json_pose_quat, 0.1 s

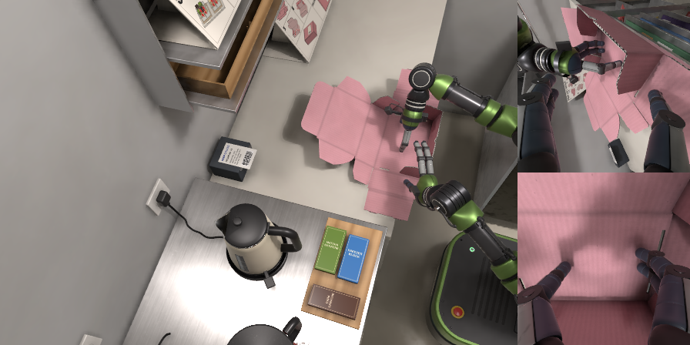R 526 -243 18, 8 0 -100, 15 -99 1, 93, tips 0 -57 145, 12 52 147, -12 56 145. L 468 -94 101, 48 -80 -37, 4 44 -89, 126, tips 0 75 145, 12 -74 147, -12 -74 147. Base. Camera 471 605 1386, 30 -36 -88, -91 -38 -16
{"right": {"position": [0.526, -0.243, 0.018], "rotation": [0.003, 0.996, 0.073, 0.042], "gripper": 0.093, "thumb": [0.000, -0.057, 0.145], "index": [0.012, 0.052, 0.147], "middle": [-0.012, 0.056, 0.145]}, "left": {"position": [0.468, -0.094, 0.101], "rotation": [0.220, -0.113, 0.821, -0.515], "gripper": 0.126, "thumb": [0.000, 0.075, 0.145], "index": [0.012, -0.074, 0.147], "middle": [-0.012, -0.074, 0.147]}, "base": [0.000, 0.000, 0.000]}

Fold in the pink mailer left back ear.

{"right": {"position": [0.524, -0.244, 0.003], "rotation": [0.007, 0.996, 0.074, 0.042], "gripper": 0.092, "thumb": [0.000, -0.055, 0.146], "index": [0.012, 0.053, 0.147], "middle": [-0.012, 0.054, 0.146]}, "left": {"position": [0.469, -0.095, 0.100], "rotation": [0.219, -0.113, 0.821, -0.514], "middle": [-0.012, -0.074, 0.146]}}
